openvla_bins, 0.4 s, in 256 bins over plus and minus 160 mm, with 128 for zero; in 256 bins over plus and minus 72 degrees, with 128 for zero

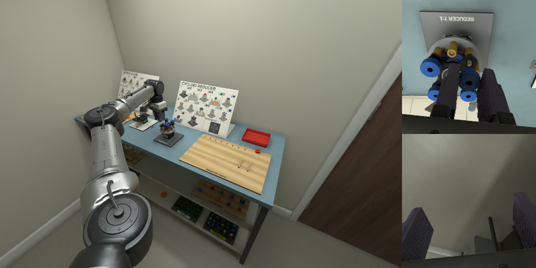R 261 518 -236, 0 82 57, 10 57 -81, 94. L -233 -91 874, 0 82 57, -78 -35 52, 24. Base. Head 84 35. Camera 581, 0 -82 -57

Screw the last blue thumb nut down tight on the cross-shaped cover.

128 128 128 128 128 128 255 127 133 132 128 127 128 49 128 128 128 128 128
